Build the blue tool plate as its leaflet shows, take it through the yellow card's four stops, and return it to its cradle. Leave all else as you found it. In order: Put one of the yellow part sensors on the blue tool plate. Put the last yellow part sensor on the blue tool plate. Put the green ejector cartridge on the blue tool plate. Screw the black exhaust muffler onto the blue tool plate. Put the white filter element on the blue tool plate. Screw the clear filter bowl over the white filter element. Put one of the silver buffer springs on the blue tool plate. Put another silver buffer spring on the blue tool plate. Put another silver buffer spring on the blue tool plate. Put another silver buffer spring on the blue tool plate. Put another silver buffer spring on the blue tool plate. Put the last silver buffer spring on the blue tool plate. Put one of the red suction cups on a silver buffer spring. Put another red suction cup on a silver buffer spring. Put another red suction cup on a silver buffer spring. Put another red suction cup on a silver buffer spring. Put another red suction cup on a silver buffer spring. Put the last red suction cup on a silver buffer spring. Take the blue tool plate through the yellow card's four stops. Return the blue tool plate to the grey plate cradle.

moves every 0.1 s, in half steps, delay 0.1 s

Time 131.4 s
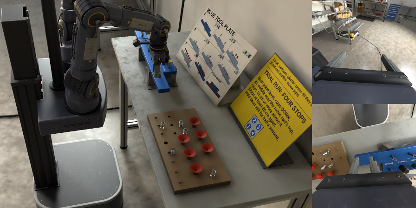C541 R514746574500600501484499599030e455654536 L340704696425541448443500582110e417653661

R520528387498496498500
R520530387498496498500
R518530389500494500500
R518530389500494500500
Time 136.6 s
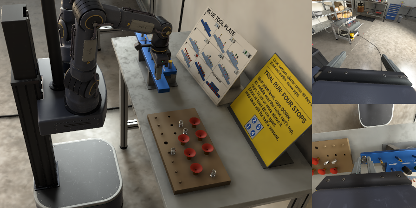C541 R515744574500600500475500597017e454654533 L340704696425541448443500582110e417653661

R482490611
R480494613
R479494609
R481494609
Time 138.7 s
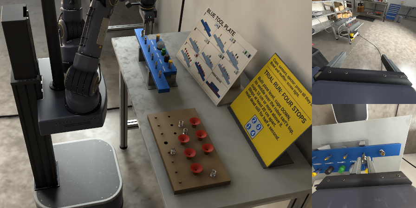C541 R501744656500600500475500597017e460667592 L340704696425541448443500582110e417653661

R499512496
R499518496
R499518496
R500518498
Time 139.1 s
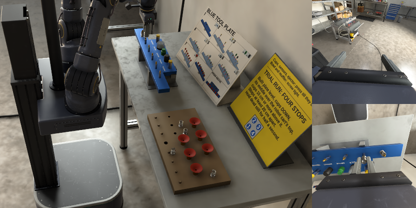C541 R501747656500600500475500597017e460667592 L340704696425541448443500582110e417653661

R500518498
hold
R498502498
hold
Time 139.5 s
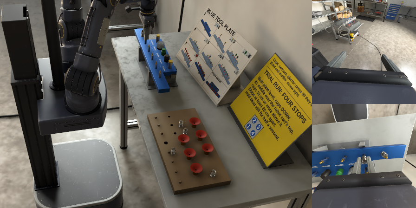C541 R501750656500600500475500597017e461668593 L340704696425541448443500582110e417653661

hold
R500512498
R500524498
R499528496
R499522496
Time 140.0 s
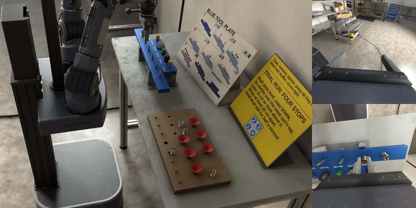C541 R501753656500600500475500597017e461668594 L340704696425541448443500582110e417653661

R500514498
R500506498500500500510
hold
hold
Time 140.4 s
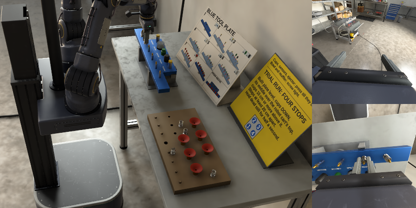C541 R501756656500600500475500597017e462669594 L340704696425541448443500582110e417653661

hold
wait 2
R498498498
R498488498
R498474498
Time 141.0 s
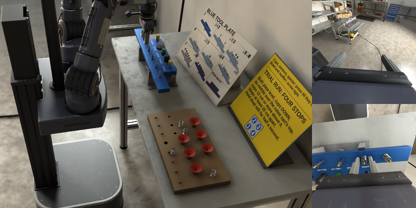C541 R501756656500600500475500597027e462669594 L340704696425541448443500582110e417653661

R500460498
R501454492500500500503
R508460466
R519472438
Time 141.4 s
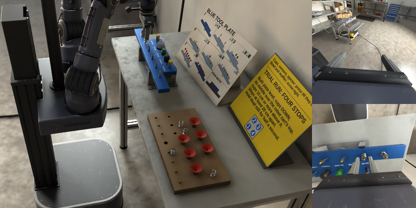C541 R501749656500600500475500597027e461667592 L340704696425541448443500582110e417653661

R529488411
R532496397
R533498390e500472433
R533498388
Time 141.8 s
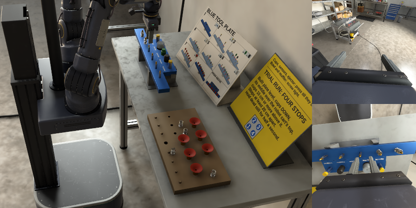C541 R507746639500600500475500597030e462661580 L340704696425541448443500582110e417653661

R533498388
R533498392
R533498390
R534500388
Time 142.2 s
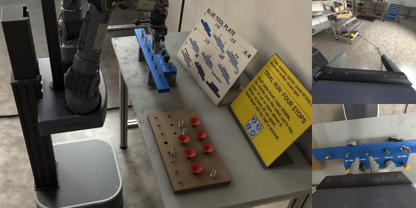C541 R514745617500600500475500597030e462657566 L340704696425541448443500582110e417653661

R534500388
R535498390
R534498388
R533500388
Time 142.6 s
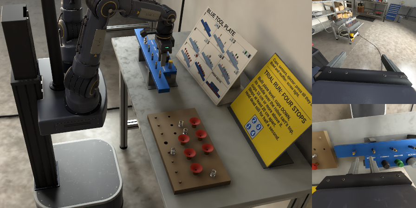C541 R521745594500600500475500597030e463655553 L340704696425541448443500582110e417653661

R533508392
R533518392e505502473
R532526395
R533528392
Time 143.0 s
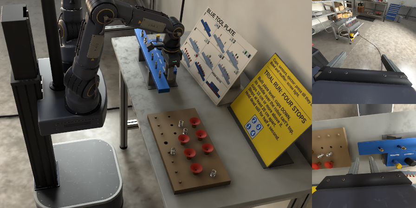C541 R528747572500600500475500597030e463655544 L340704696425541448443500582110e417653661

R534528394
R532528397
R532530395
R532530397
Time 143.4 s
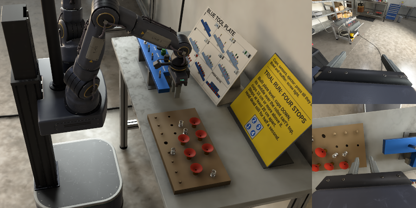C541 R535753550500600500475500597030e467657540 L340704696425541448443500582110e417653661

R527530414
R519530438
R508528468
R502524489
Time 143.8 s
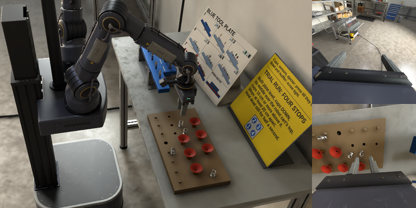C541 R540760532500600500475500597030e474660538 L340704696425541448443500582110e417653661

R498516498
R498508500
hold
hold
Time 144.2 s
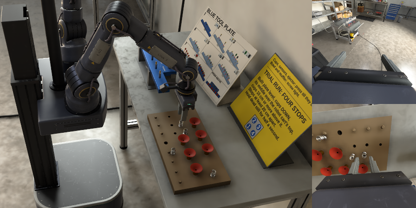C541 R541764531500600500475500597030e477661538 L340704696425541448443500582110e417653661

hold
hold
hold
R498500500
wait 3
R500510500
R500522500
R498534500
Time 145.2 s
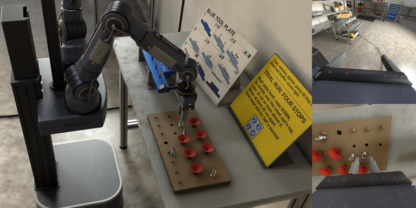C541 R541765531500600500475500597030e477661538 L340704696425541448443500582110e417653661

R498542500
R500536500
R500524498
R498510498
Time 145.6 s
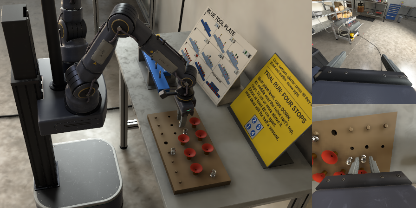C541 R541772531500600500475500597030e482663540 L340704696425541448443500582110e417653661

hold
hold
R500498500500500500483
hold
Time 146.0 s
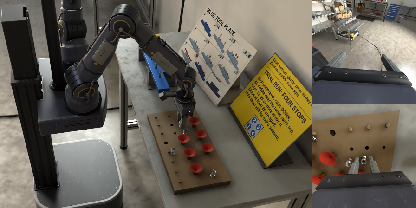C541 R541774531500600500475500597030e482664540 L340704696425541448443500582110e417653661

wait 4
R498500500500500500496
hold
hold
R498486498
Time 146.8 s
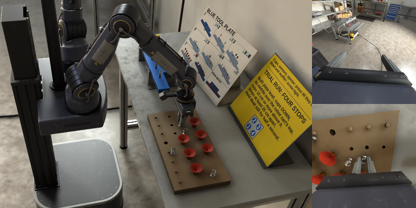C541 R541774531500600500475500597016e483664540 L340704696425541448443500582110e417653661

R498470498
R500452498e474486501
R498442502
R490440522
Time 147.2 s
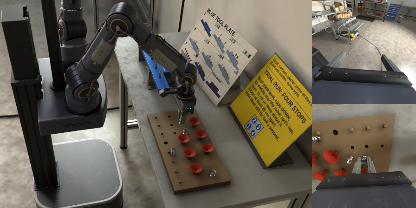C541 R541768531500600500475500597016e479662539 L340704696425541448443500582110e417653661

R484444546
R474452572
R469458589
R465462596
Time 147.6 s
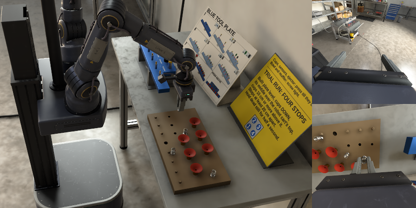C541 R538757540500600500475500597016e471658539 L340704696425541448443500582110e417653661

R467462598
R465460600
R465460598
R465462598
